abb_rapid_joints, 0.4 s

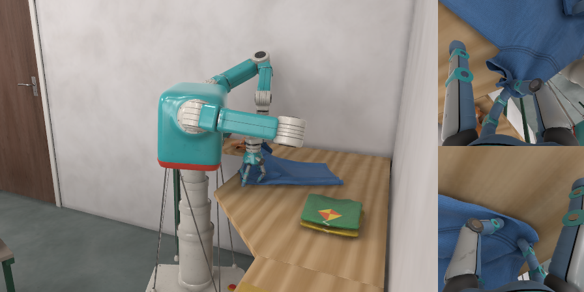R joints 83 34 -89 133 74 -80 -39, 253 -84 14, 1 -1 -100, -91 40 -1, 35, tips 0 -24 123, 96 0 108, 0 24 122, -93 0 111. L joints 114 57 -107 138 -83 59 4, 301 163 103, 0 0 -100, -5 -100 0, 0, tips 0 8 121, 84 0 118, 0 -6 119, -75 0 122. Torso joints 367. Base. Camera 197 -1480 564, -6 96 -28, 100 6 0
T_ROB_R: MoveAbsJ [83.1,33.8,-88.9,133.3,73.7,-80.5,-38.6], vmax, fine, tool0;
T_ROB_R: g_MoveTo 34.6;
T_ROB_R: Set_thumb [0.0,-23.8,122.9];
T_ROB_R: Set_index [96.1,0.0,108.3];
T_ROB_R: Set_middle [0.0,24.2,122.4];
T_ROB_R: Set_ring [-92.9,0.0,111.5];
T_ROB_L: MoveAbsJ [114.3,56.5,-107.0,137.7,-83.4,58.8,3.8], vmax, fine, tool0;
T_ROB_L: g_MoveTo 0.0;
T_ROB_L: Set_thumb [0.0,7.8,121.1];
T_ROB_L: Set_index [83.9,0.0,118.3];
T_ROB_L: Set_middle [0.0,-5.5,118.9];
T_ROB_L: Set_ring [-75.1,0.0,122.2];
Set_torso [367.0];
Set_base [0.0,0.0,0.0];

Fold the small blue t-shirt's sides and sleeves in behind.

T_ROB_R: MoveAbsJ [83.4,34.0,-88.6,133.7,74.3,-80.6,-38.5], vmax, fine, tool0;
T_ROB_R: g_MoveTo 36.3;
T_ROB_R: Set_thumb [0.0,-25.0,123.9];
T_ROB_R: Set_index [95.7,0.0,109.0];
T_ROB_R: Set_middle [0.0,24.8,124.6];
T_ROB_R: Set_ring [-95.7,0.0,109.1];
T_ROB_L: MoveAbsJ [114.0,55.9,-107.0,137.3,-83.7,58.7,3.6], vmax, fine, tool0;
T_ROB_L: Set_thumb [0.0,-14.0,104.2];
T_ROB_L: Set_index [84.9,0.0,117.9];
T_ROB_L: Set_middle [0.0,21.1,96.2];
T_ROB_L: Set_ring [-74.9,0.0,122.2];
Set_base [-0.1,0.0,0.0];
